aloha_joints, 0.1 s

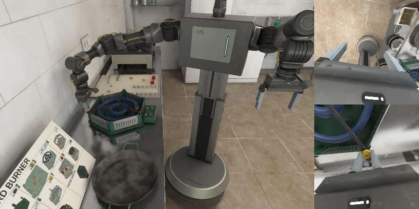R joints 64 64 -75 60 -78 -5 144, 470 -631 123, 0 0 -100, 87 49 0, 23. L joints 132 48 -120 128 -75 22 -172, 417 323 383, 0 0 -100, 38 -93 0, 110. Torso joints 875. Base. Camera 1159 204 790, -75 -38 -54, -45 89 -1
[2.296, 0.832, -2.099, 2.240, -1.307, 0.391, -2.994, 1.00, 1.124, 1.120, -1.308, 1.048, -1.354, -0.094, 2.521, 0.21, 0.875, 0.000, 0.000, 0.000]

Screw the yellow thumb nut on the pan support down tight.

[2.296, 0.832, -2.099, 2.240, -1.307, 0.391, -2.994, 1.00, 1.120, 1.119, -1.300, 1.045, -1.355, -0.097, 2.556, 0.00, 0.875, 0.000, 0.000, 0.000]
